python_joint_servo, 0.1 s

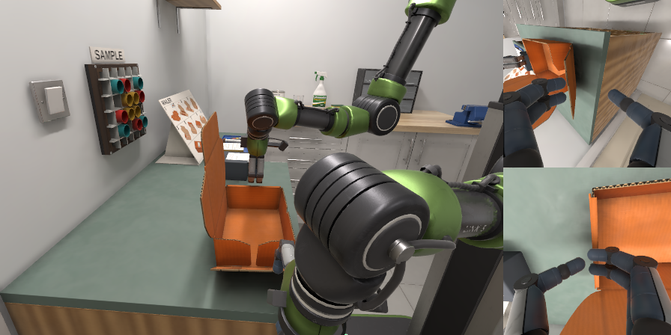R joints -20 14 86 -44 -110 -82, 532 -139 914, 2 -5 -100, -1 100 -5, 3, tips 0 -11 129, 12 9 131, -12 9 131. L joints 24 6 97 7 -97 -113, 493 286 925, 10 -69 -71, 9 72 -69, 57, tips 0 38 135, 12 -37 136, -12 -36 136. Torso joints 720. Base. Camera 547 569 1240, -1 -93 -38, -100 -1 3
right.servo_j([-0.353, 0.250, 1.504, -0.762, -1.918, -1.431])
right.gripper.move(0.003)
right.move_thumb(0.000, -0.011, 0.129)
right.move_index(0.012, 0.009, 0.131)
right.move_middle(-0.012, 0.009, 0.131)
left.servo_j([0.417, 0.101, 1.699, 0.120, -1.700, -1.964])
left.gripper.move(0.057)
left.move_thumb(0.000, 0.038, 0.135)
left.move_index(0.012, -0.037, 0.136)
left.move_middle(-0.012, -0.036, 0.136)
torso.move(0.720)
base.move(0.000, 0.000, 0.000)

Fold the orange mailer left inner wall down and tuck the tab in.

right.servo_j([-0.359, 0.273, 1.419, -0.781, -1.898, -1.406])
right.gripper.move(0.000)
right.move_thumb(0.000, -0.007, 0.130)
right.move_index(0.012, 0.005, 0.131)
right.move_middle(-0.012, 0.004, 0.131)
left.servo_j([0.417, 0.100, 1.701, 0.121, -1.701, -1.965])
left.move_thumb(0.000, 0.038, 0.136)
left.move_middle(-0.012, -0.037, 0.136)
